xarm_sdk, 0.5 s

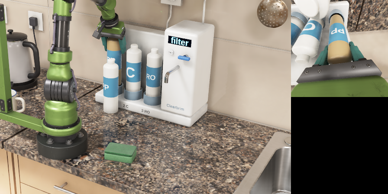R 426 61 225, 39 6 -92, -14 99 0, 61. Camera -1132 -922 831, 81 43 -40, 49 -87 3
arm.set_servo_cartesian([426.3, 61.5, 225.4, 179.8, 23.3, -171.9])
arm.set_gripper_position(549)

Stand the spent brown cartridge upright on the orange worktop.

arm.set_servo_cartesian([426.4, 61.5, 254.0, 179.9, 23.4, -171.8])
arm.set_gripper_position(459)
